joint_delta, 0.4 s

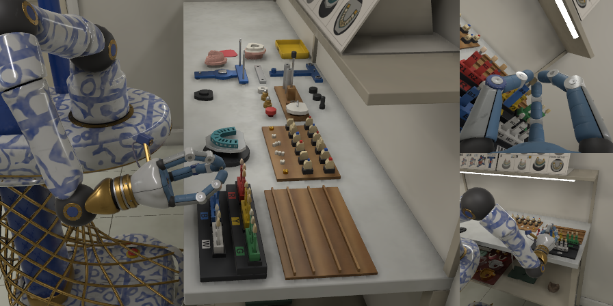R joints 107 58 24 107 81 85 -95, 326 -414 135, 97 6 22, -3 -92 39, 9, tips 0 -14 146, 9 6 145, -11 7 146. Torso joints 455. Base. Camera 285 -1126 596, 8 85 -52, 100 -8 0

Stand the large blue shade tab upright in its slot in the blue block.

R526605516511538548389497t500501499i500500500m501498499
